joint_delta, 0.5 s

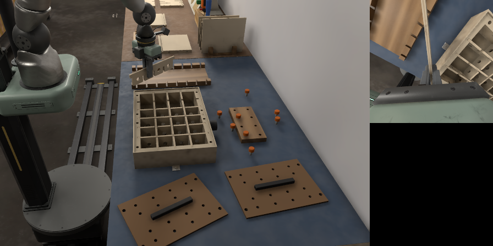R joints 17 19 17 129 -10 33 -30, 420 -14 876, 0 0 -100, 61 -79 0, 5. Torso joints 482. Base. Camera 397 -1096 1458, 12 79 -60, 99 -14 1

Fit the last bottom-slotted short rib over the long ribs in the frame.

R527526439452533517590495 B500500500
